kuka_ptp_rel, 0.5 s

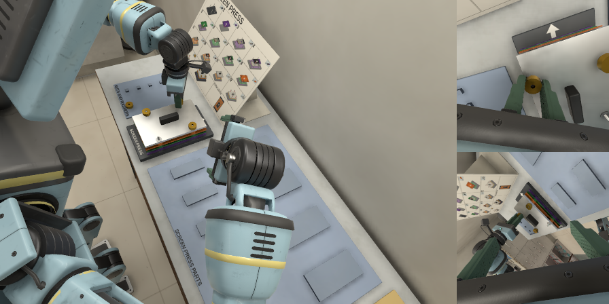R joints 133 71 -80 116 -57 69 90, 459 -225 1100, 20 66 -73, -60 -50 -62, 110. L joints 125 23 -95 92 96 -87 30, 527 81 923, 0 0 -100, -63 -78 0, 23. Torso joints 380. Base. Camera 219 -501 1631, 39 39 -83, 81 -58 10

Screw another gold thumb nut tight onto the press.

R: PTP_REL {A1 0.09, A2 0.03, A3 0.06, A4 0.04, A5 0.04, A6 0.06, A7 0.06}
L: PTP_REL {A1 -0.85, A2 -0.01, A3 1.43, A4 -0.36, A5 -0.37, A6 -1.26, A7 -59.89}
L: GRIP(17.8)
